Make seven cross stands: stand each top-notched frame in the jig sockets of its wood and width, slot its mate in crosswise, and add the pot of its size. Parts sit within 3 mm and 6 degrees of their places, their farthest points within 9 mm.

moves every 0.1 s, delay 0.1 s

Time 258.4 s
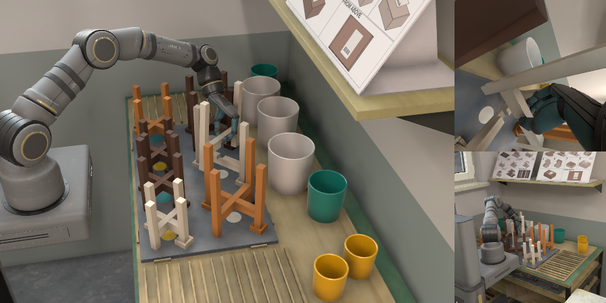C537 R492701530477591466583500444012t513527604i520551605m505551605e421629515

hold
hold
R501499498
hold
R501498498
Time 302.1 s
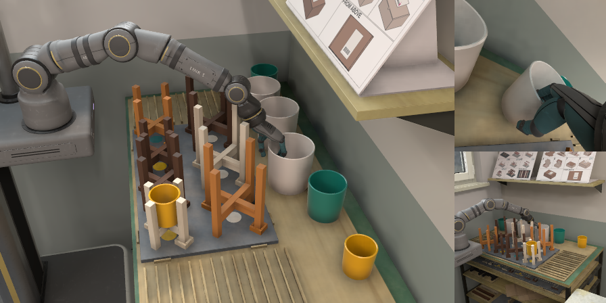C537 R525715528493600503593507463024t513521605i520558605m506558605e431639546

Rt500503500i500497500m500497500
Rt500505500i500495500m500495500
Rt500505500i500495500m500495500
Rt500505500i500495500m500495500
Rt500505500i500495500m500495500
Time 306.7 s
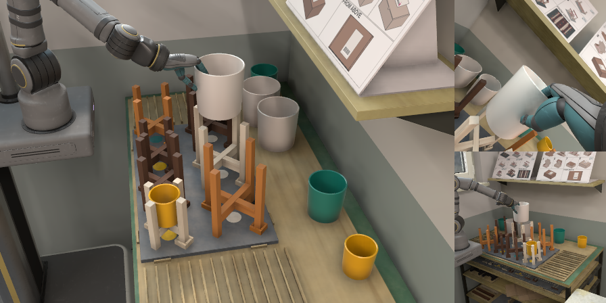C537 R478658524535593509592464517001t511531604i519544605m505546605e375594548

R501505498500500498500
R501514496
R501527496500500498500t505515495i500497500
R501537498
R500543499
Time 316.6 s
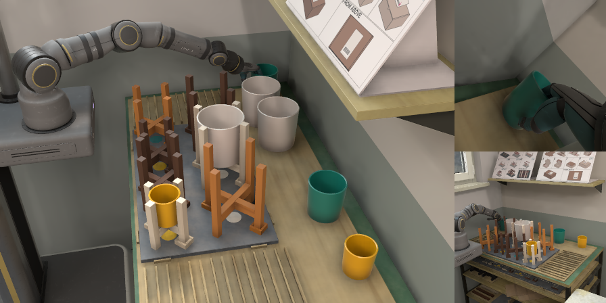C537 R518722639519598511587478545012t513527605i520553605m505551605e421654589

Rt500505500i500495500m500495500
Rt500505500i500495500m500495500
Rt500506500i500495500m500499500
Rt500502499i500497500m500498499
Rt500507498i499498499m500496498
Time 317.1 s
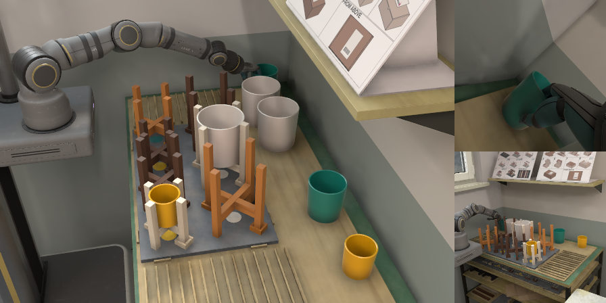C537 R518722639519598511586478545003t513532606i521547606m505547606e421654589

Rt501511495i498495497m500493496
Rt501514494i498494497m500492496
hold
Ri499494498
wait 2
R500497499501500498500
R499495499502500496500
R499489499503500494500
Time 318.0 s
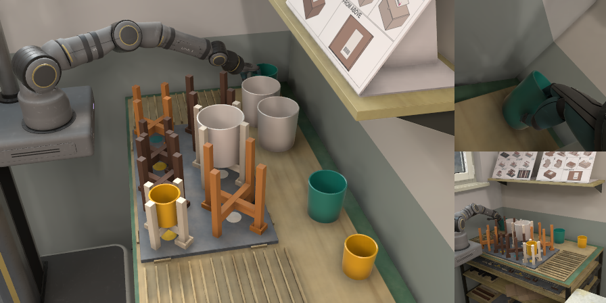C537 R518722639519597511586478545001t513533604i520546605m506546605e421654589

R499482498503500494500
R499465497
R498450494
R497436489e484456498
R496433482
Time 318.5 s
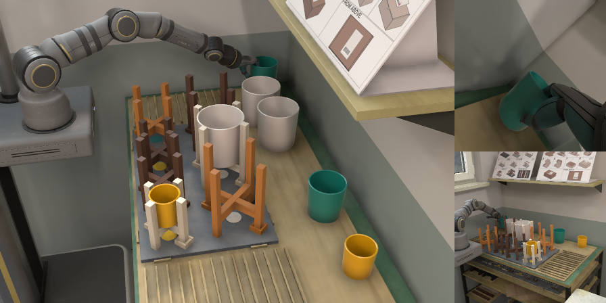C537 R518712639526596514585471544001t512532604i520546605m506546606e421642587

R494434473501501500500
R492439465501502500500
R490445456500503500500
R488451450500503500500t503514495i499496498m498492496
R486458445500503500500
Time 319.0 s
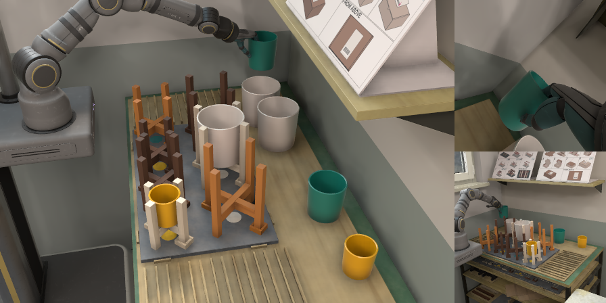C537 R515684627526595514585470543001t512532604i520545605m506547606e412621581

R484463442500503500500
R482469439500503500500
R480473437500504500500
R478478436500504500500
R476481436500504500500
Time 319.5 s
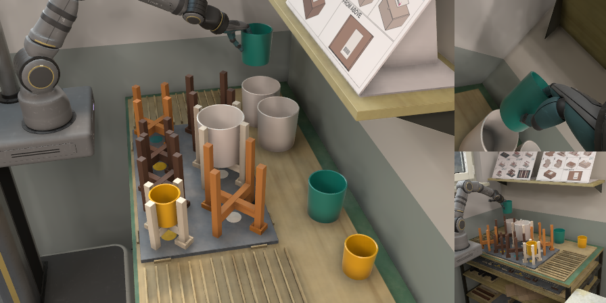C537 R508669602527595513587470539001t513532604i520546605m505546606e402605566

R474485436500503500500
R473488435501504500500
R471491436501504500500
R470493436501504500500
R468495437500504500500
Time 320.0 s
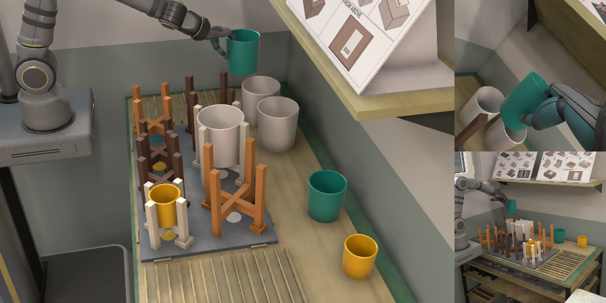C537 R496662574528595512589469533001t513532604i520546605m505546606e387597553

R467496438500504500500
R465497439500504500500
R464498439500504500500
R463499440500504500500
R462499441500504500500
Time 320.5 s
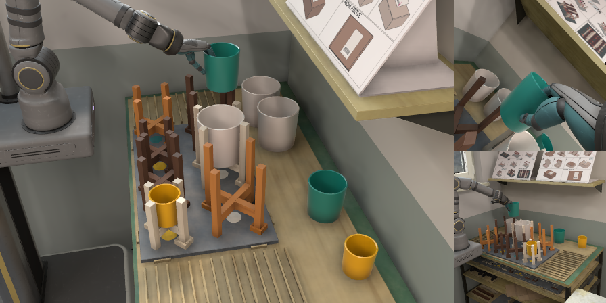C537 R480660547529595510591469528001t513532604i520546605m505546606e373594548

R460500443500503500500
R458501443501504500500e479501495
R457503444500504501500e482501496
R456504445501504501500e486501497
R456508447500504501500
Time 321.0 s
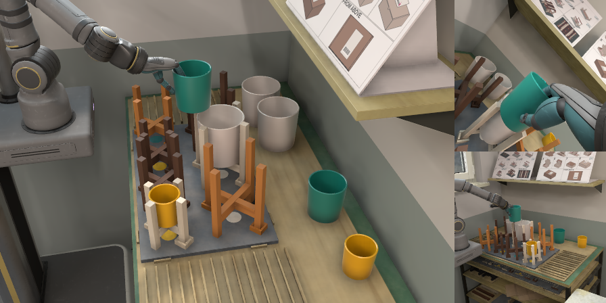C537 R462661522530595509592468522001t513532604i520546605m505546606e363594547

R457512451500503500500
R463518460500503500500
R472522470
R484522482
R493518491
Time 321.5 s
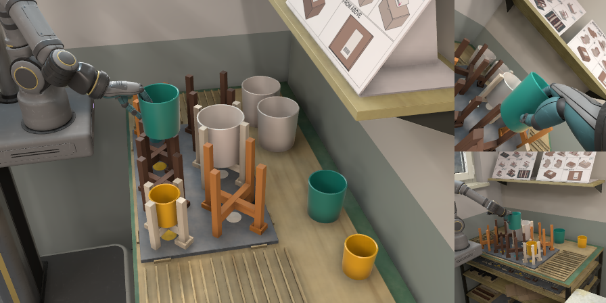C537 R444667503531595508593468518001t513532604i520546605m505546605e363595546

R499510498t501514495
R501504500500501500500
R501500500
hold
hold
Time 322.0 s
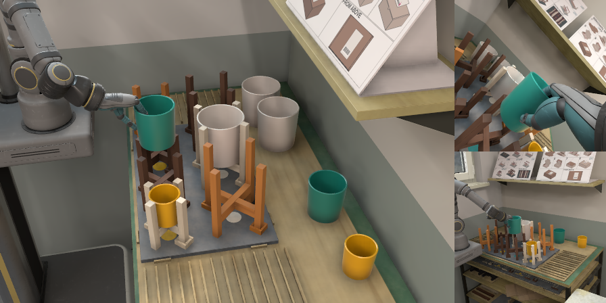C537 R442672501530595508593469517001t513532604i520546605m505546605e367594544

hold
hold
R501499501
hold
R501500502
hold
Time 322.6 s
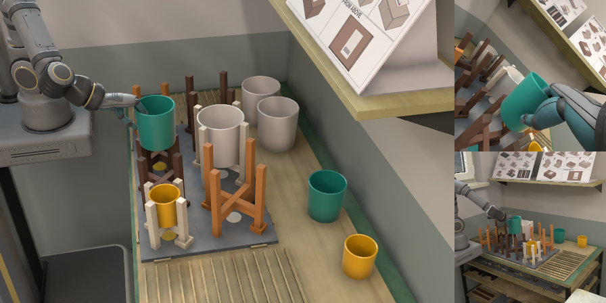C537 R442672501530595508594469517001t512532604i520546605m505546605e366594545

hold
hold
R501504498501499499500
R501511497
R501522497
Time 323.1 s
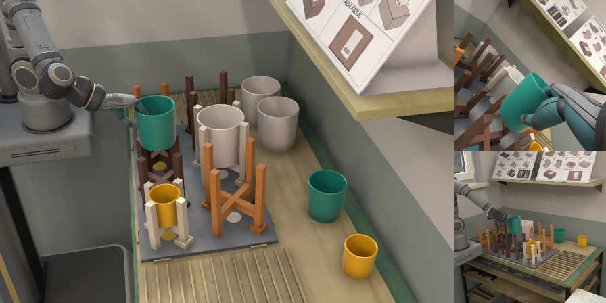C537 R442673501530595508593469518001t512532604i520546605m505546605e367594544

R501531499501500499500
R500537500
R500540500
R501539500
R501537500
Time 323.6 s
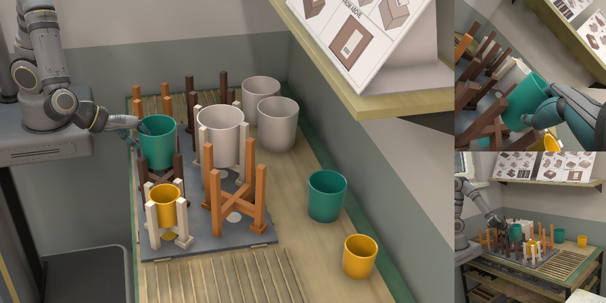C537 R442688501531595509593468518001t512532604i520546605m505546605e383596541

R500531500
R500525500
R500518500
R500512500
R500506501
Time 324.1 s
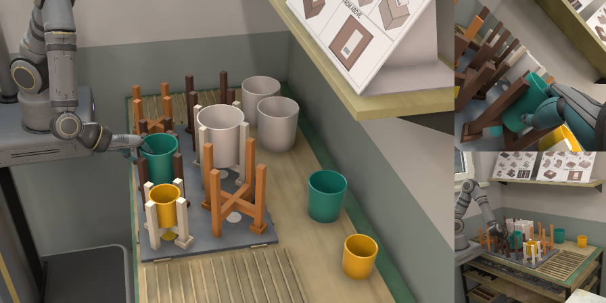C537 R442701500531595509593468517001t512532604i520546605m505546605e398603535

hold
hold
hold
R500500499
R500502499
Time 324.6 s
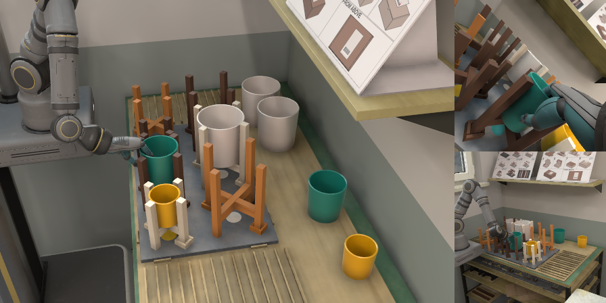C537 R442702501531595509593468517001t512532604i520546605m505546605e398603535

R500504499
R500504500500500500500t501511497i500497499m500494497
R500503500t500504499i500499500m500498499
Rt500499500i500501500m500501500
Ri500501500m500501500
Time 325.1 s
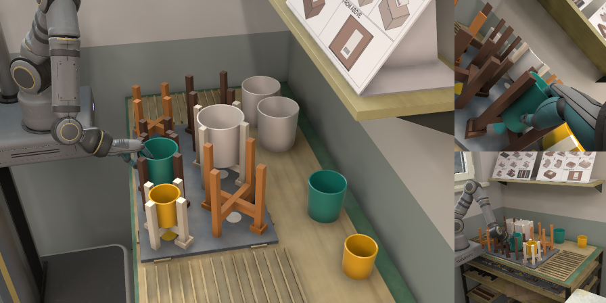C537 R442704500531595509593468517002t512532605i520547605m505547606e400604534

Rt500498500i500502500m500502500
Rt500498500i500503500m500502500
Rt500494500i500506500m500506500
Rt500491500i500511500m500509500
Ri500509500m500508499
Ri500504500
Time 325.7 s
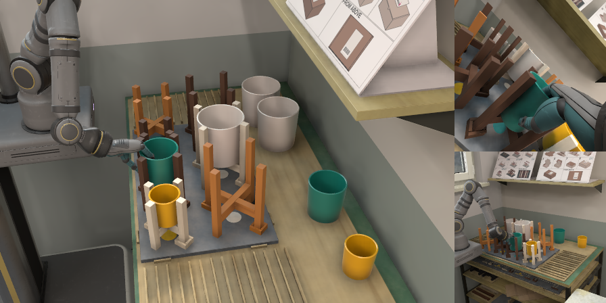C537 R442704500531595509593468517015t512526605i520553605m505553606e400604534

hold
hold
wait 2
R500493500
R499484499
R499468499
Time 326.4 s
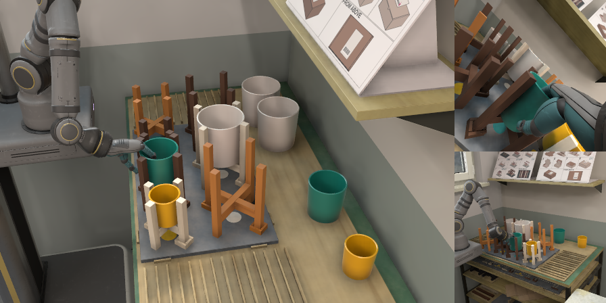C537 R442703500531595509593468517024t512521605i520558605m505558605e399604534

R501457500
R508452503500501501500
R518455508500502502500
R533462515500503504500
R546470523499505505500
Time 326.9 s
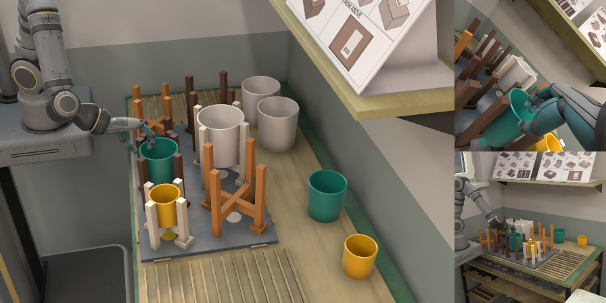C537 R444686501530595509594469517024t512521605i520558605m505558605e382596541

R555478529499506506500
R558484533499506506500
R557488536500506506500
R556491538500507506500
R555494541499507507500
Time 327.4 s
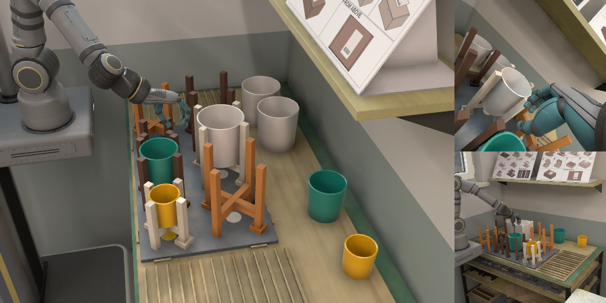C537 R466676513522597506597478509024t512521605i520558605m505558605e379595545

R553496543499507507500
R552497545499507507500
R550498547500507506500
R547500548500507506500e535516533
R545502550500507506500
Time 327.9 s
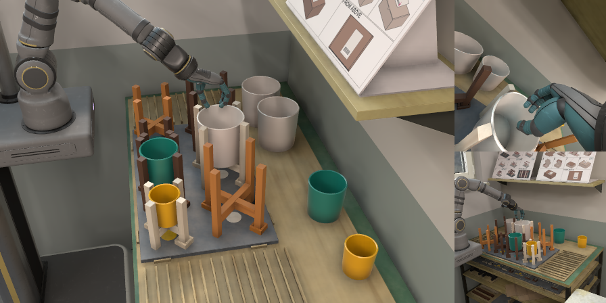C537 R490674532511599503599489499024t512521605i520558605m505558605e392598552

R543505552499507506500
R541508553499507506500
R538513553500507506500
R535518553500507506500
R530526551500506506500
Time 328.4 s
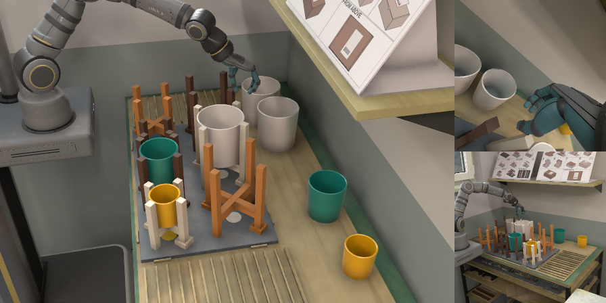C537 R509677555501600501599499489024t512521605i520558605m505558605e408610569

R526533547500505505500
R519538535500504503500
R513538523500503502500
R506531511
R502521504
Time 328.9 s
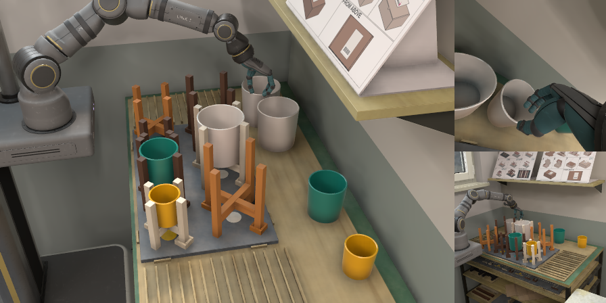C537 R519691573493600501598507481024t512521605i520558605m505558605e419628579

R501511501
R500504499
hold
R500499499
hold
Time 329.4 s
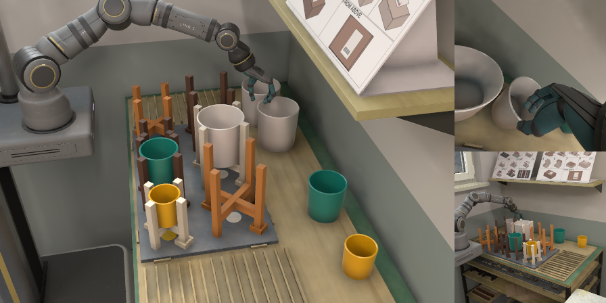C537 R520697575493600501598507481024t512521605i520558605m505558605e421631579

R500501500
R500506499
R500513499
R500525499
R500534500
R500537500
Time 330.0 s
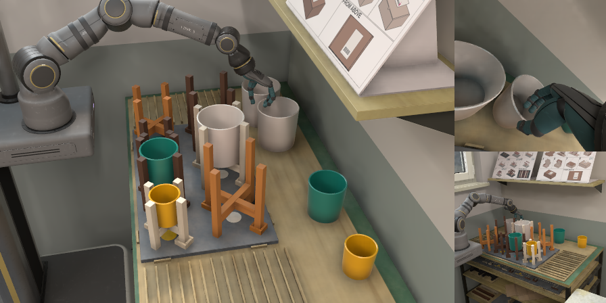C537 R520701575493600501598507481024t512521605i520558605m505558605e421633579

R500532499
R500524499
R500516499
R500508499
hold
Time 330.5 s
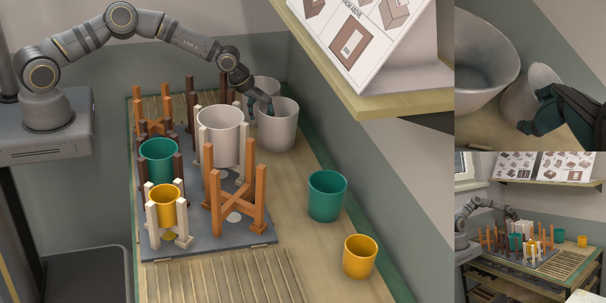C537 R520715575493600501598507481024t512521605i520558605m505558605e424639580

hold
R500500500t501504499i500498500m500498500
Rt501507499i500496500m500496500
Rt501506500
Ri500496500m500496500
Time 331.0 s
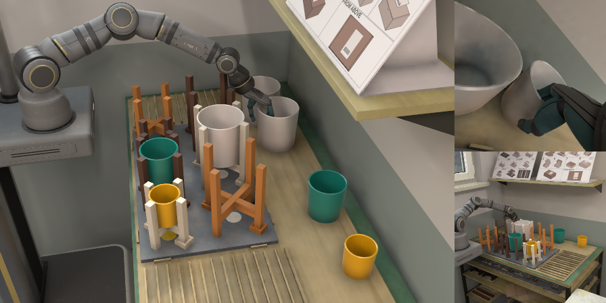C537 R520716575493600501598507481018t513525604i520555605m505555605e424639580

Rt500503500i500496500m500496500
Rt500504500i500496500m500496500
Rt500504500i500496500m500496500
Rt500504500i500496500m500496500
Rt500504500i500496500m500496500
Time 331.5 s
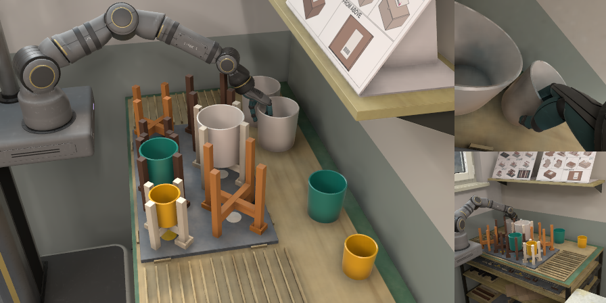C537 R520716575493600501598507481007t513530604i520549605m505550605e424639580

Rt499504500i500495500m500496500
Rt499500500i499500500m500495500
Rt500504498i499498499m500499499
Rt501509497i499496498m500498498
Rt501512495i499495498m500497497
Rt501509497i499496499m500497498
hold
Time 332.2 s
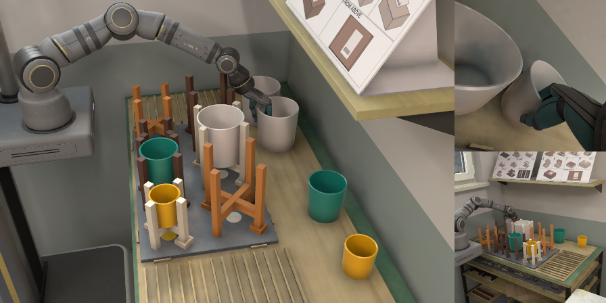C537 R520716575493600501598507481001t513533604i520547605m505547605e424639580

hold
hold
R500499499
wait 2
R499495499500500498500
R499491499500500496500
R498483500499500492500
R498476500498500489500e484482511
R497467500497500484500t501509497i499494498m500495499e478476514
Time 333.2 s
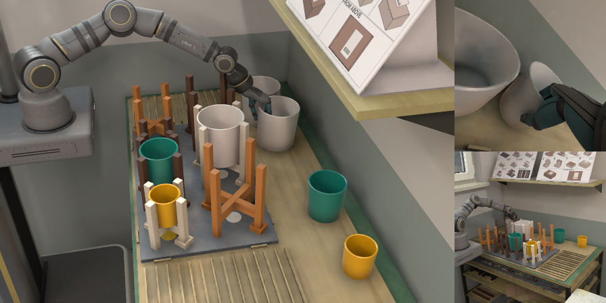C537 R520713575498600501598503481001t513533604i520547606m505547605e422636580

R496461500496500480500t501511496i499494497m500495498
R496456500496500478500
R496455500496500479500t501513495i500496498
R497449499497499485500t503514495i500498499m499495497
R496446500499499491500t504514495i500498500m499493497
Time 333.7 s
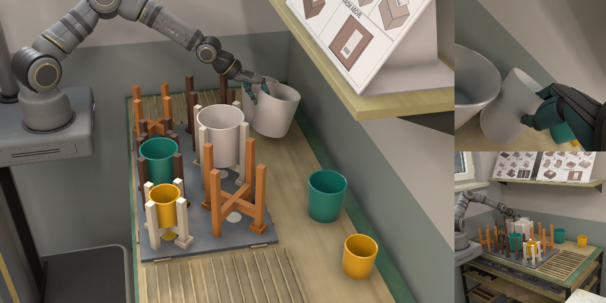C537 R519697575525597495595474482001t511532604i519545604m506548605e412625586

R492439501500496496500
R486436503500493498500
R477436506500488499500
R467441509500484499500
R457451515501480499500
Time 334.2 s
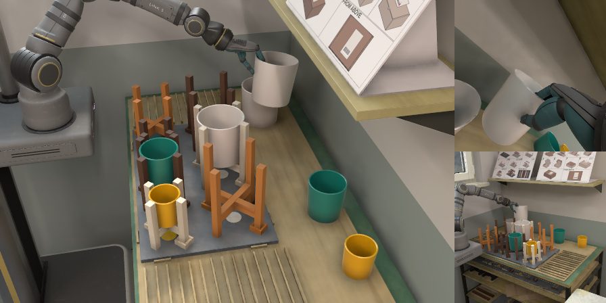C537 R515671576533594496594467490001t511532604i520545605m506547605e400611581

R450461520501478499500
R445473527501478499500t505514495m499495497
R445482531500480499500
R456492528500486499500
R469498522501491500500
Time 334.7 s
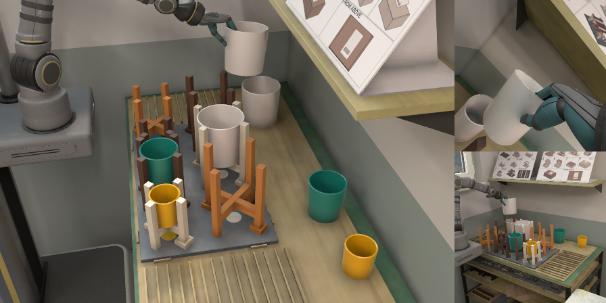C537 R494655586534594507592465518001t512532604i520545605m505547605e381596561

R479501516501495500500
R483501514501497500500e497498478
R483500514501497499500e497501479
R483499514e496506479
R475496524501498498500e493501485
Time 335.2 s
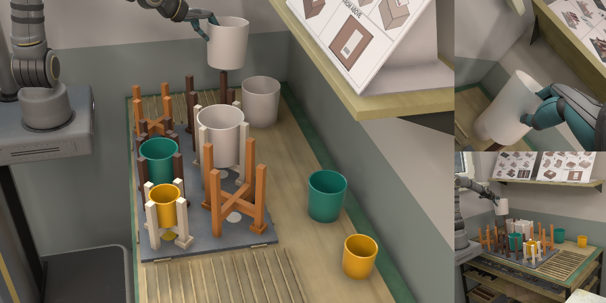C537 R482656595532594511590466528002t512532604i520546605m505547605e376595549

R465500536e492499491
R458501547501501498500
R458501552501504498500
R463500550502507498500
R469501545502508499500
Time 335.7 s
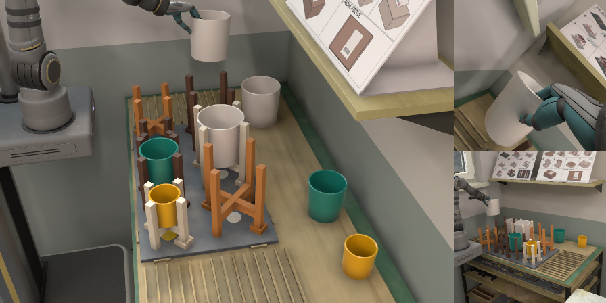C537 R468657611534593512590464527001t513532605i520546605m505546605e374594548

R478500534501507499500
R486500522501505499500
R493499511
R497498504
Rt505514495
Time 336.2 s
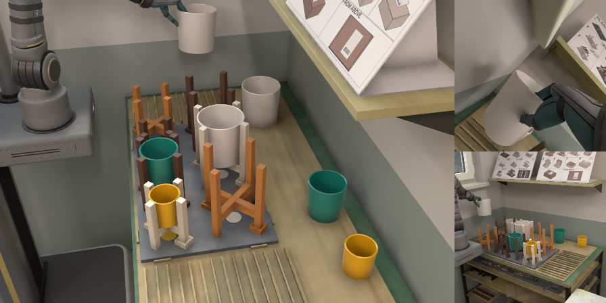C537 R458658626535593510591463518002t513532605i520546605m505547605e374594556

hold
hold
R501498499500501499500
hold
B500496500
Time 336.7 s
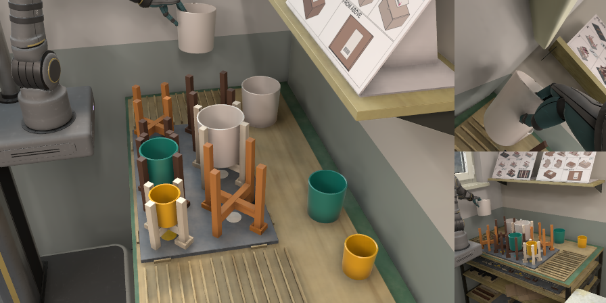C537 R458658626535593510591463518002t513532605i520546605m505547605e374594556

R500498499 B500487500
B500476500
B500465500
B499455501
B499446501
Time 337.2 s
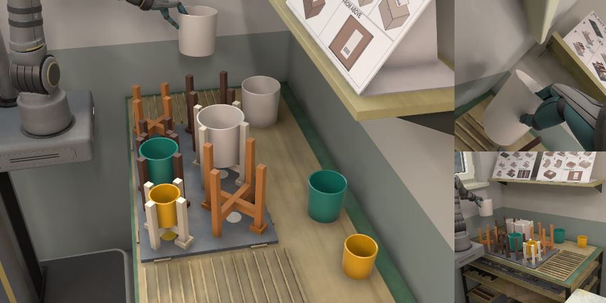C537 R460658618536593509591463517002t513532605i520546605m505547605e376594548

B499439501
B500433500
B499429500
B499427501
B499428501
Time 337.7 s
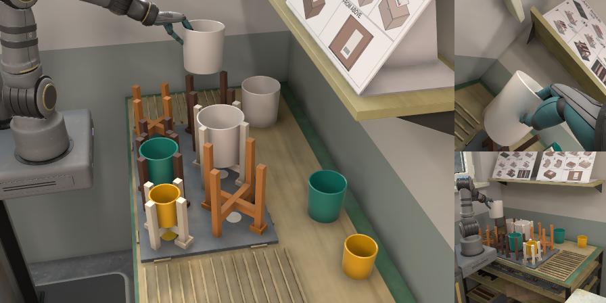C537 R466658584535593509591463517001t513532605i520546605m505546605e383594510

B500430501
B500433500
B499438501
B499446501
B499455501
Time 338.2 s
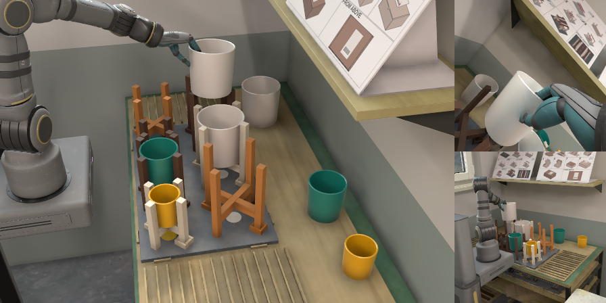C537 R473658551535593510591463518001t514532605i520546605m505546605e389594478

R500499501 B500464500
B500474500
B500486500
hold
hold
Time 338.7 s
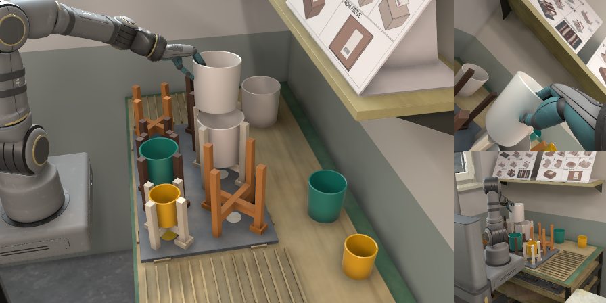C537 R475658537535593510591463518001t514532605i520546605m505546605e391594467

hold
hold
hold
R499494502
R498490509501500499500
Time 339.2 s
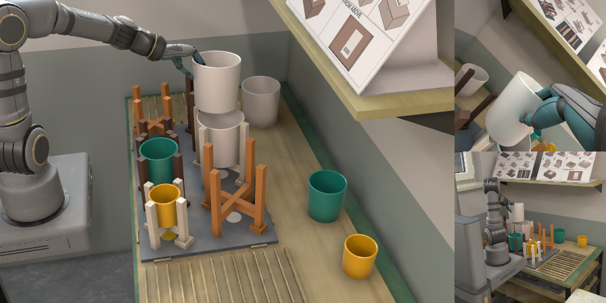C537 R475658537536593510591463518001t514532605i520546605m505546605e391594467

R495488523503499498500
R493490537504499498500
R490494549505498498500
R489498553505498498500t502514495
R489500549505498497500
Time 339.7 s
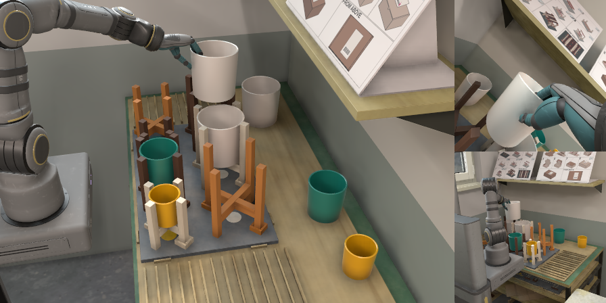C537 R473655549536592513591462517001t514532605i520546605m505546605e392595474

R491500541505499497500
R494499529504499498500
R497498518
R499498508
hold
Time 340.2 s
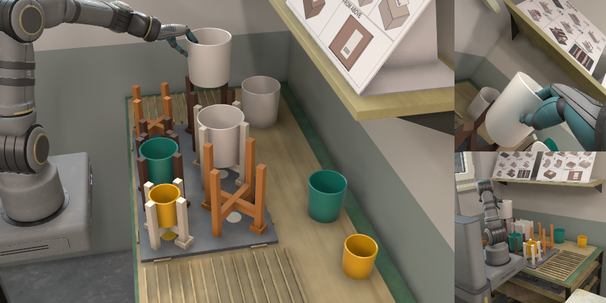C537 R469655567538591519590459517001t514532605i520546605m505546605e393599485

R500498499501500499500
hold
hold
R500505499501499498500
R500514499502499498500
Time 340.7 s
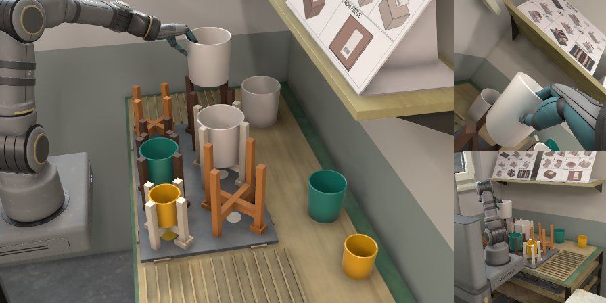C537 R469655568538590520590459517001t514532605i520546605m505546605e393599486

R500527499
R500536499
R500543499
R500545499
R500545498e497514525
